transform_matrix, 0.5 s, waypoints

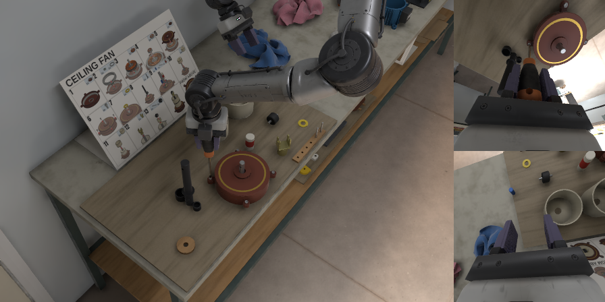R 211 4 179, -33 58 -75, 87 50 0, 50. L 435 360 204, -1 0 -100, -92 39 0, 33. Base. Camera 615 1105 1105, -19 -60 -78, -96 30 0
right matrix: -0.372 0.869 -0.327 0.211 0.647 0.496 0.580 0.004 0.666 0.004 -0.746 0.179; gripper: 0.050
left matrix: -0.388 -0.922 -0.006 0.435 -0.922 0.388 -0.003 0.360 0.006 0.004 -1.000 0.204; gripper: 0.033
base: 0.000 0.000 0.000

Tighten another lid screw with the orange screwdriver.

right matrix: -0.372 0.869 -0.328 0.210 0.647 0.496 0.580 0.004 0.666 0.004 -0.746 0.179
left matrix: -0.949 -0.316 -0.005 0.435 -0.316 0.949 0.003 0.361 0.004 0.005 -1.000 0.202; gripper: 0.000
